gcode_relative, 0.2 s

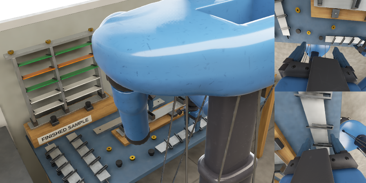R 444 -320 41, 0 0 -100, -99 -13 0, 69. L 461 -13 255, 0 0 -100, 0 -100 0, 94. Base. Camera -553 499 1074, 77 -38 -52, -48 -87 -7

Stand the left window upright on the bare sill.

T1 G91 G1 X-0.2 Y0.2 Z-13.0
